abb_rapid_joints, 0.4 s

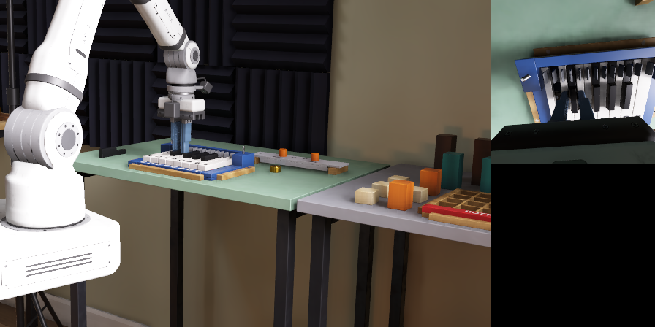R joints -21 20 113 0 48 7, 497 165 824, -1 -1 -100, 25 -97 0, 17. Torso joints 337. Base. Camera -552 -1255 1119, 65 73 -18, 75 -66 3
MoveAbsJ [-20.7,19.9,112.8,-0.3,47.8,6.6], vmax, fine, tool0;
g_MoveTo 17.0;
Set_torso [337.1];
Set_base [0.0,0.0,0.0];

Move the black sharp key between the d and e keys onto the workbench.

MoveAbsJ [-20.7,20.1,112.9,-0.3,47.6,6.6], vmax, fine, tool0;
g_MoveTo 8.0;
